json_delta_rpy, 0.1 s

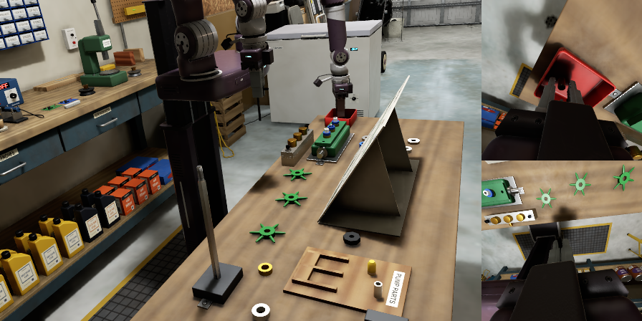R 279 -249 1078, 0 0 -100, 8 -100 0, 5. L 356 310 836, 0 0 -100, 39 -92 0, 26. Base. Camera 777 -1276 1385, -45 80 -40, 89 45 -11

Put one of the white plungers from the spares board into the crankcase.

{"right": {"grip": 0.00}, "left": {"position": {"x": 0.1, "y": 0.2, "z": 4.8}}}
